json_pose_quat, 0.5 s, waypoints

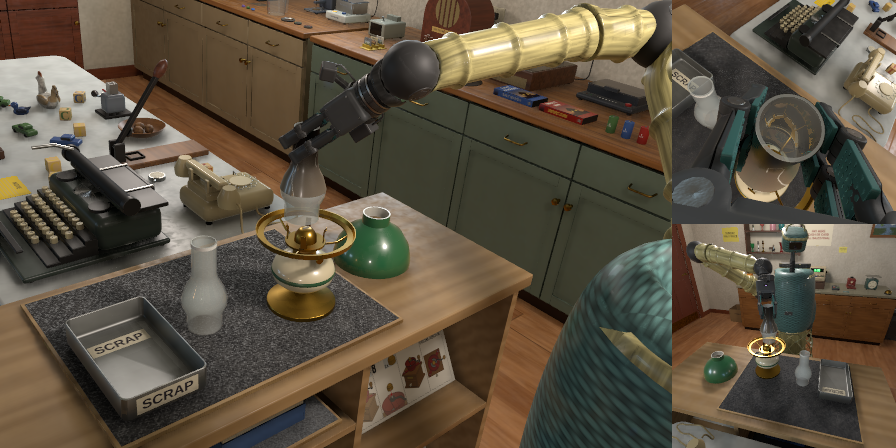R 718 -18 337, 70 25 -67, 34 -94 -1, 42. Camera -54 694 742, 61 -64 -47, -69 -72 8
{"arm": {"position": [0.718, -0.018, 0.337], "rotation": [0.072, -0.901, -0.155, -0.399], "gripper": 0.042}}

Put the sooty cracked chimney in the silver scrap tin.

{"arm": {"position": [0.731, 0.172, 0.350], "rotation": [0.110, -0.882, -0.237, -0.392], "gripper": 0.030}}
